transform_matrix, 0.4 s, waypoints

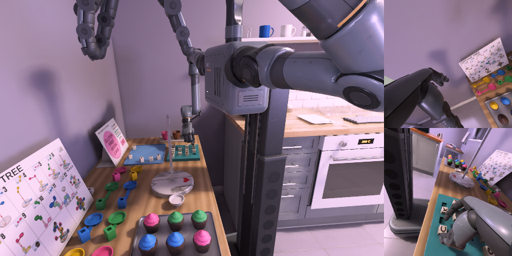R 130 -400 56, -25 6 -97, 48 87 -7, 16, tips 17 23 123, 26 69 125, 6 43 73, -13 40 65. L 391 463 571, 0 0 -100, -100 0 0, 96, tips 17 13 122, 29 -106 123, 6 -107 125, -18 -107 121. Base. Camera 395 752 549, -21 -93 -31, -97 23 -3
right matrix: -0.841 0.480 -0.249 0.130 0.481 0.874 0.059 -0.400 0.246 -0.070 -0.967 0.056; gripper: 0.016; thumb: 0.017 0.023 0.123; index: 0.026 0.069 0.125; middle: 0.006 0.043 0.073; ring: -0.013 0.040 0.065
left matrix: 0.000 -1.000 0.000 0.391 -1.000 0.000 0.000 0.463 0.000 0.000 -1.000 0.571; gripper: 0.096; thumb: 0.017 0.013 0.122; index: 0.029 -0.106 0.123; middle: 0.006 -0.107 0.125; ring: -0.018 -0.107 0.121
base: 0.000 0.000 0.000

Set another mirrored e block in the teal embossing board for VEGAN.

right matrix: -0.943 0.317 -0.103 0.261 0.317 0.948 0.011 -0.363 0.102 -0.022 -0.995 0.067; middle: 0.006 0.044 0.074; ring: -0.013 0.041 0.066
left matrix: 0.000 -1.000 0.000 0.391 -1.000 0.000 -0.001 0.464 0.001 0.000 -1.000 0.571
